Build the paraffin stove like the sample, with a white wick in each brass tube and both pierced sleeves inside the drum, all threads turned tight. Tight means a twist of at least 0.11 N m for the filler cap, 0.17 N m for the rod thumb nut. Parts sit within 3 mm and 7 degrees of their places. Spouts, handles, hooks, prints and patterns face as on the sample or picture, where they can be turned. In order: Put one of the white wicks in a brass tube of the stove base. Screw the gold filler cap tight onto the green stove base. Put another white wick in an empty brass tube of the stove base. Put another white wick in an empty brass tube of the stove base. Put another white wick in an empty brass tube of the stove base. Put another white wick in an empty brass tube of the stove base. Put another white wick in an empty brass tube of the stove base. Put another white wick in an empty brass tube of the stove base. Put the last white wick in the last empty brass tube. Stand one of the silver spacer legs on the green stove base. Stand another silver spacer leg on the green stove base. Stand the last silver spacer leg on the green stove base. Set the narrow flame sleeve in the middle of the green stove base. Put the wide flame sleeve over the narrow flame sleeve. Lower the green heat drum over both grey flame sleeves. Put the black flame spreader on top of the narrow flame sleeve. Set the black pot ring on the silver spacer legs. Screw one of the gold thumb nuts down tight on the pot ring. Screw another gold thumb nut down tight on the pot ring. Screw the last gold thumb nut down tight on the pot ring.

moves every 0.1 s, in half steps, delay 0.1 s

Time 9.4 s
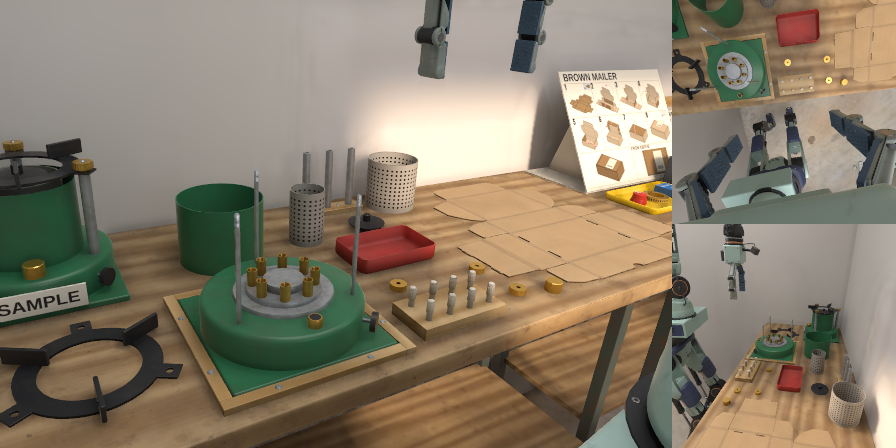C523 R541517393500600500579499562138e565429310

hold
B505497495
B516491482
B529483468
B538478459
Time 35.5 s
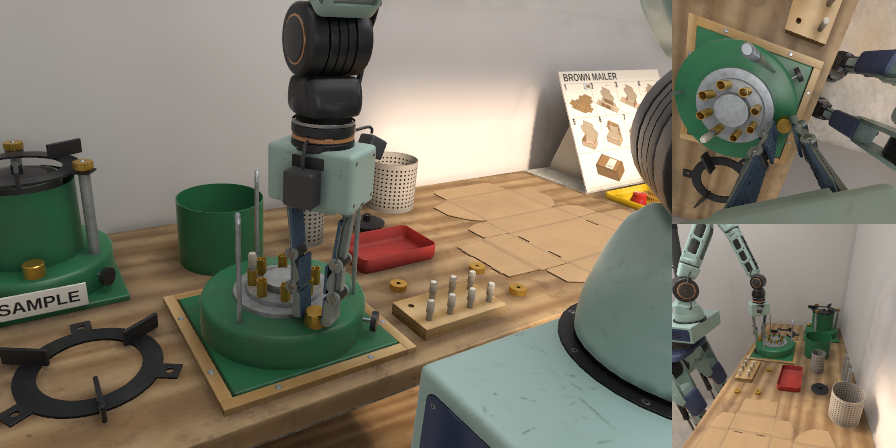C523 R500580380500600499585500447025e527437340

R500498503503606500500
R500498503503608500500
R500498503501606502500e474510469
R501498504501602502500
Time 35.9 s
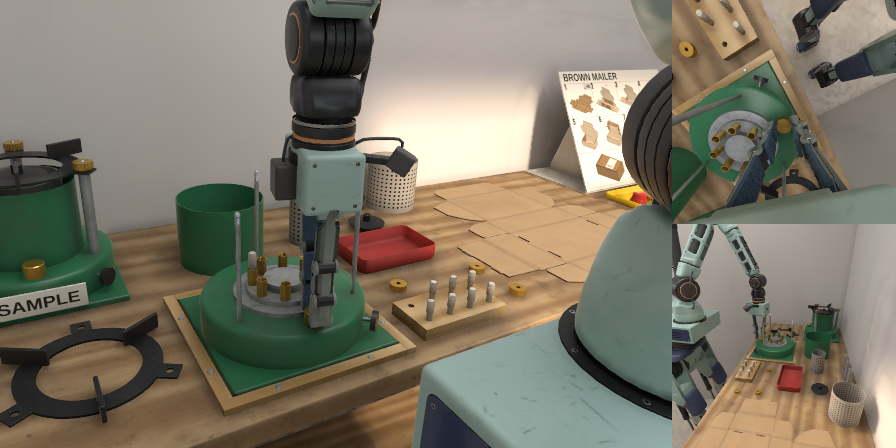C523 R500580380500600500520500402025e523438335

R501498504502586499500
R501498504502570499500
R501498504503564500500
R501498504503562500500
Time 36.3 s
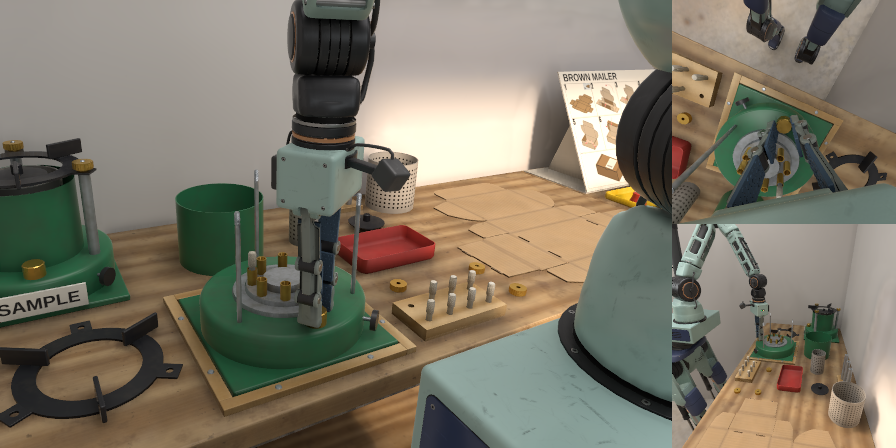C523 R500580380500600499459499409025e518441329

R499498506502560499500
R499498506502558499500
R501498504503536500500
R502500499500480500500
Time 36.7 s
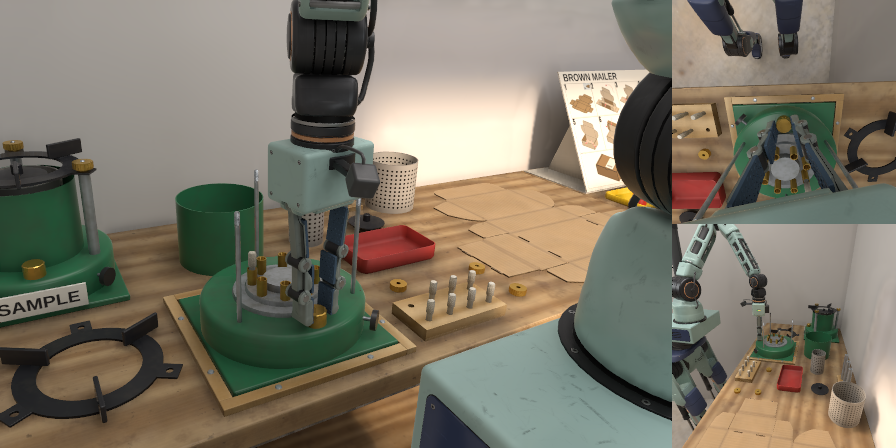C523 R500580380500600499425499433025e514443325

hold
hold
hold
hold
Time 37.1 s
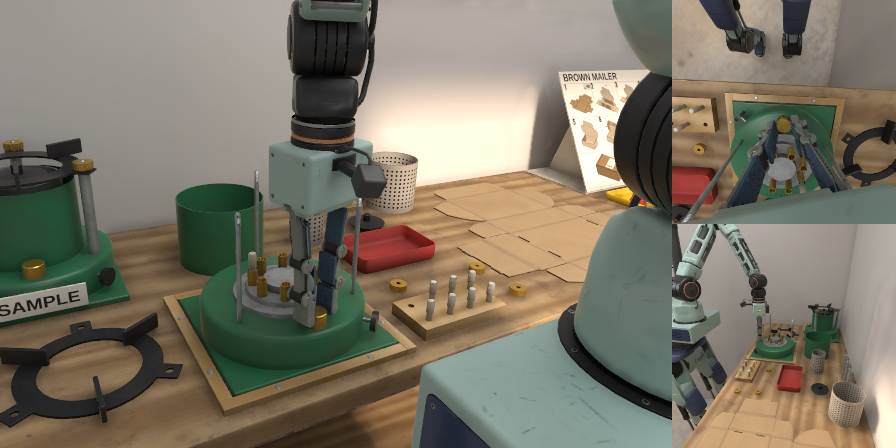C523 R500580380500600499434499425025e515442326

R501498502500512500500
R501498502500524500500
R500498500500520500500
hold
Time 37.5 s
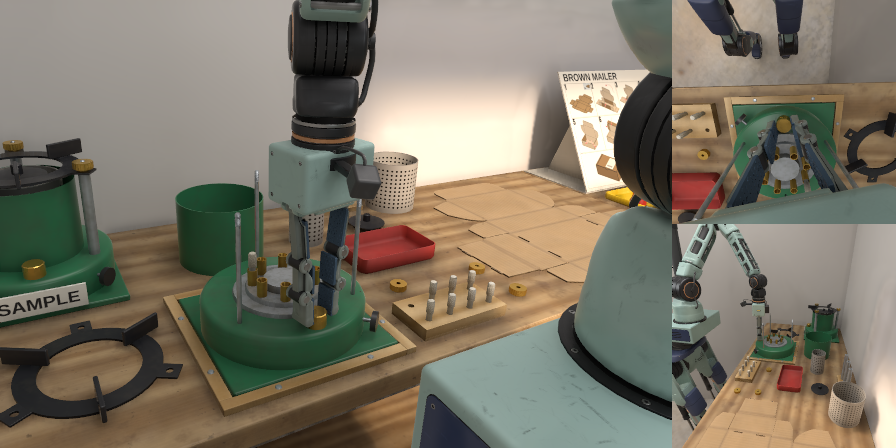C523 R500580380500600499427499432025e514443326

hold
hold
hold
R501498502
R501496502
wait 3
R500498500500502500514
hold
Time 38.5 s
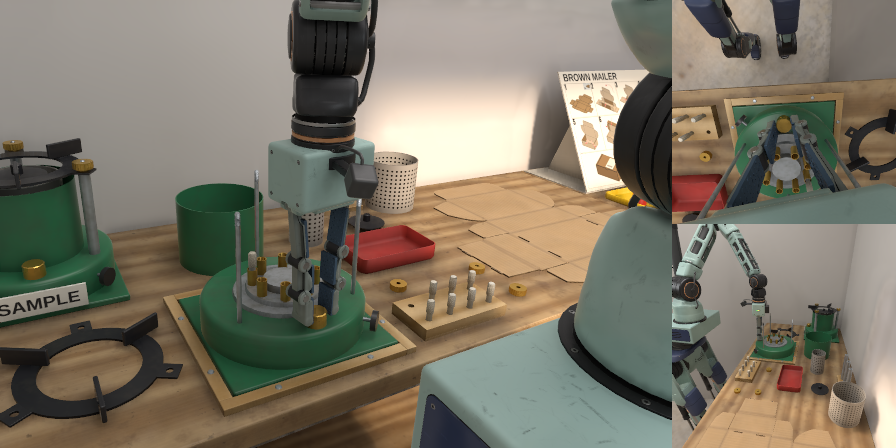C523 R500580380500600499426499433025e514443326

hold
R502500499
hold
hold
R500490500
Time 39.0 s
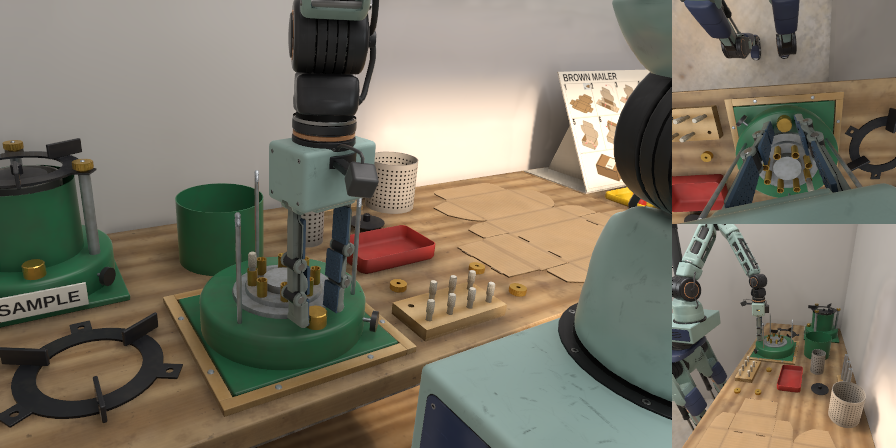C523 R500580380500600499426499433039e514443325

R499474498
R504458499500494500500
R514448499500486500500
R534462500500468500483
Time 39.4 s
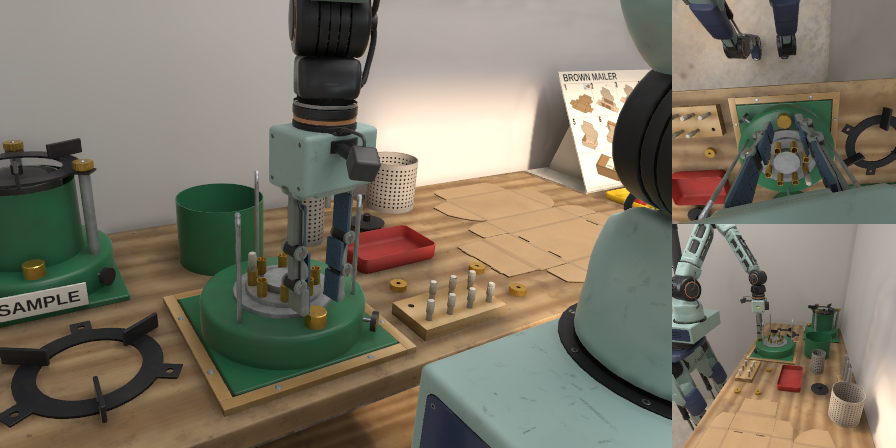C523 R500575380500600499427499432039e518440323

R561494504500442500500
R577516511499424498500
R582524518499416498500
R578524529500414500500
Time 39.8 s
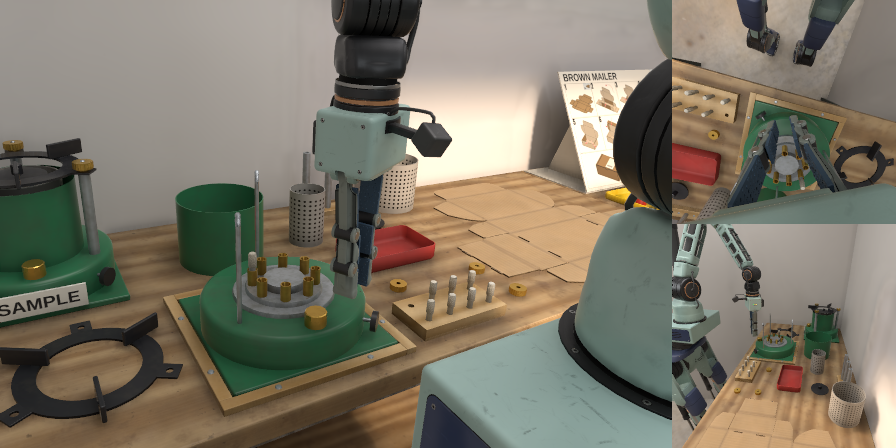C523 R512571381500600499459499409022e531434328

R576524538502412499500
R569524549502412499500
R563524557500414497500
R552522556499424498500
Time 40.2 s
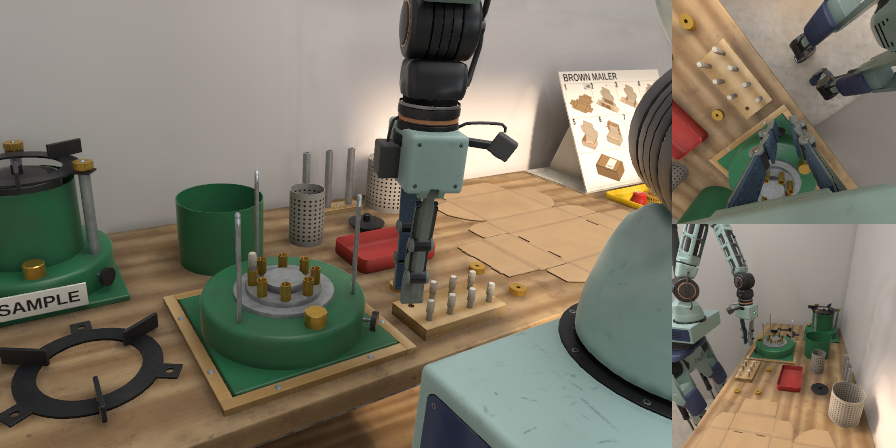C523 R528577389500600500522500403022e535434340

R536516543500446500500
R520508525502468499500
R508502509
hold
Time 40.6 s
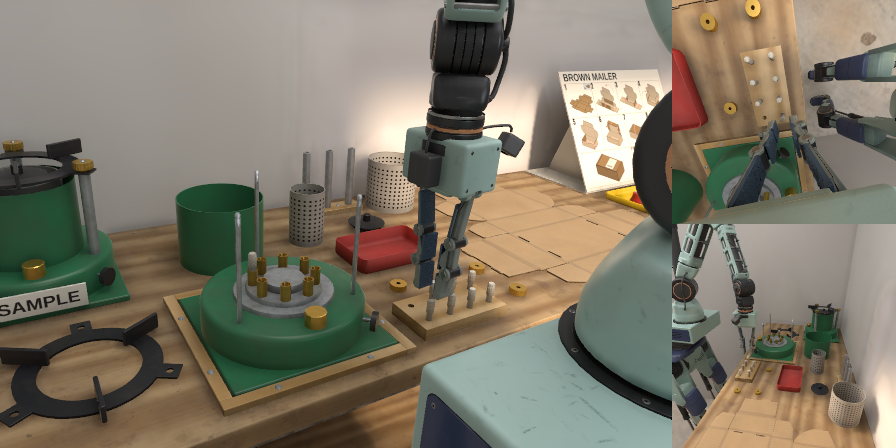C523 R537580399500600499561500420022e536436351

R500500500500500500500
hold
hold
R501510502
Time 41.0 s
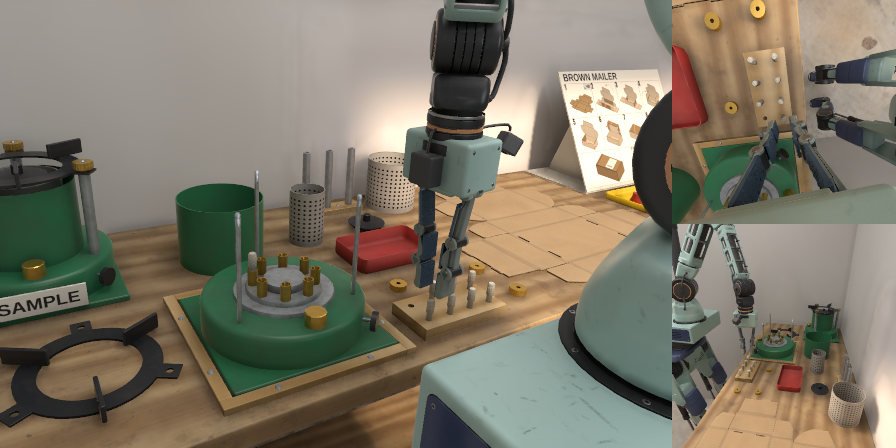C523 R537580399500600500562500421022e536437351

R500522503
R500528503
R501526502
R502520499
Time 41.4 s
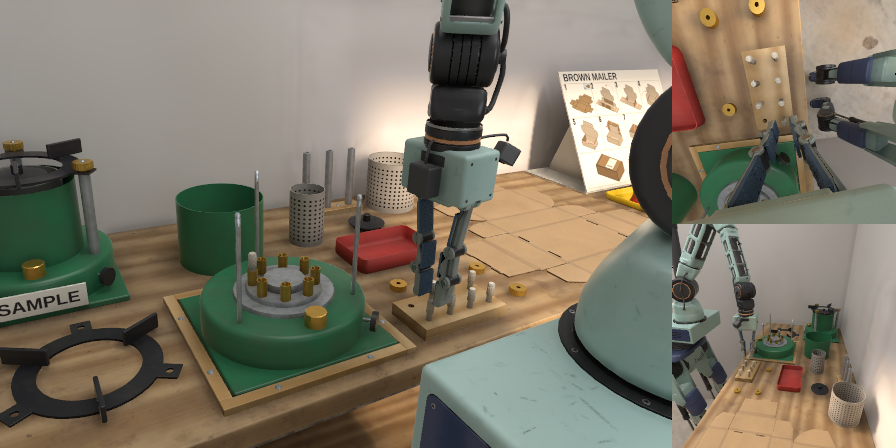C523 R537584399500600499562499421022e534439355

R500514500500500500478
R500508500
R500504500
hold
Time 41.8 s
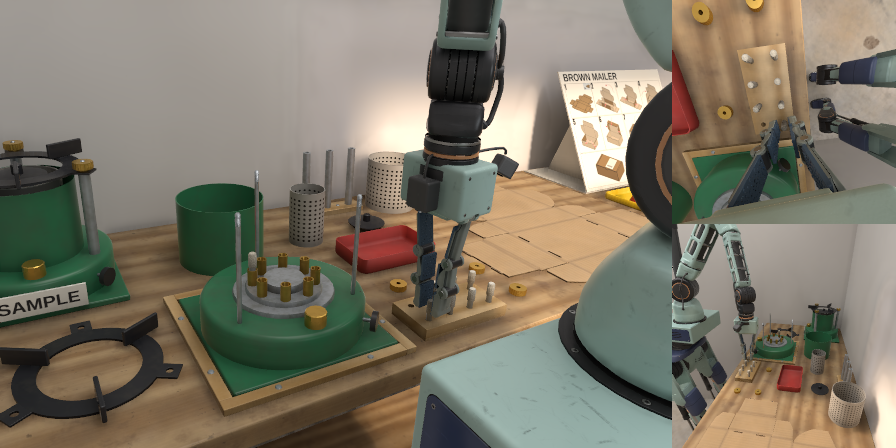C523 R537588399500600499562499421013e533440358

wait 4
R500502500
hold
R499504498
hold
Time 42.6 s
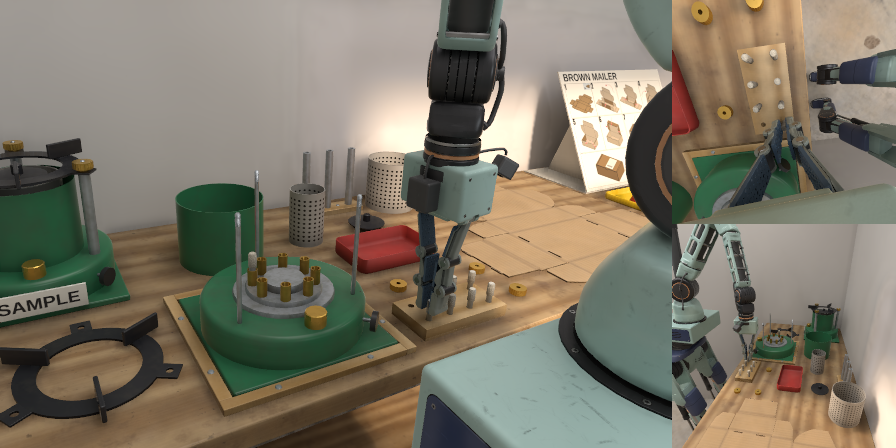C523 R537588399500600500562500421009e533440358

hold
R499488498
R497468500
R492438496501498502500
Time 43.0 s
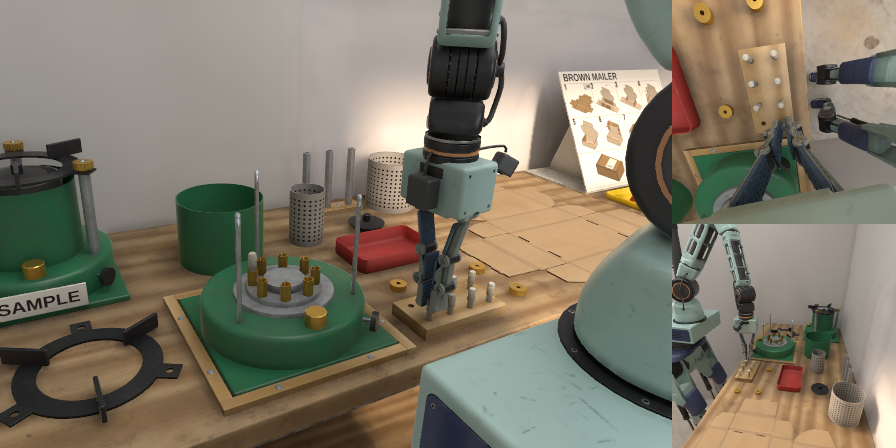C523 R537586399500600500562499421009e533440357

R485418492501494502500
R469414481498484501500
R453418474497476500500
R443420472499472498500
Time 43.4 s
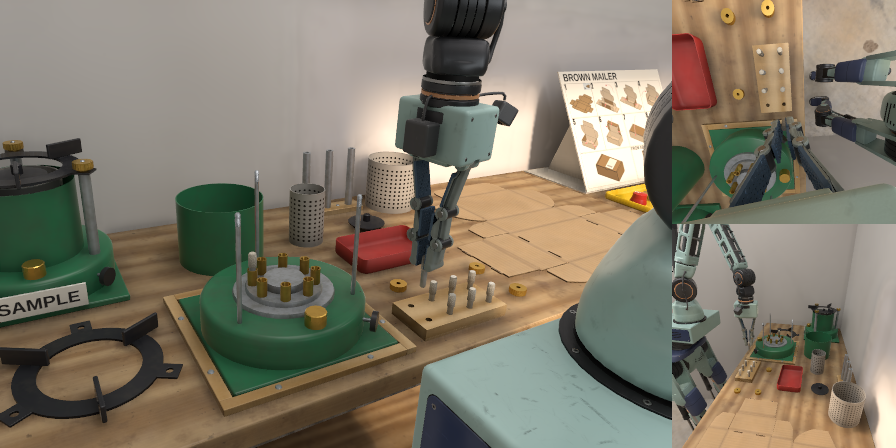C523 R532569396499600500568501427009e542432342

R440422474500470500500
R438434476498468501500
R431450479497466500500
R422486484500462500500
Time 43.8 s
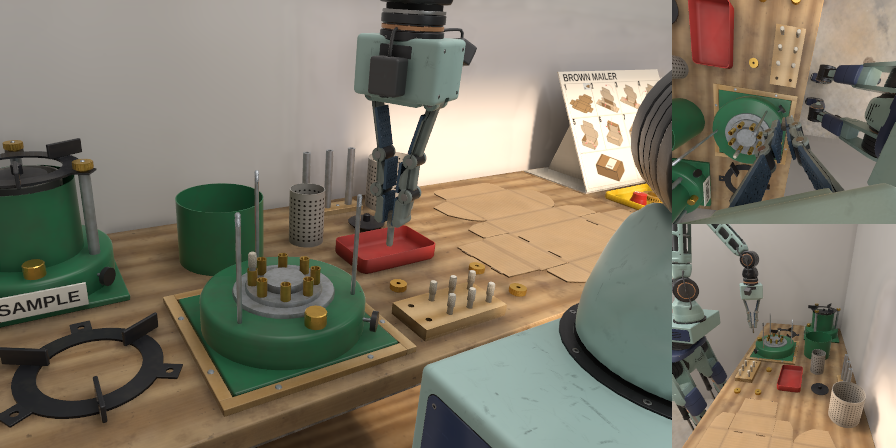C523 R519553391500600501583500444009e556429332

R415518488500458500500
R411538493501456502500
R409544500501456502500
R411544509501458502500e408528514
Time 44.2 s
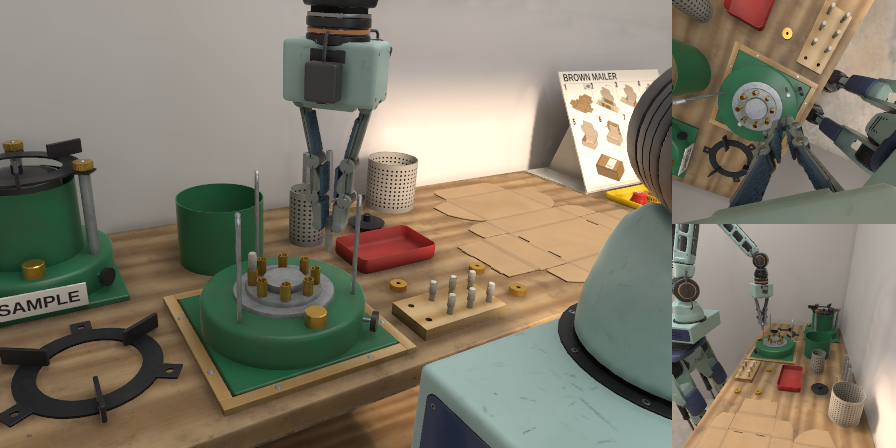C523 R501557389501600501596500473009e544431334

R416542515501460502500
R436532514501470502500
R461520512500482503500
R481508505501490504500
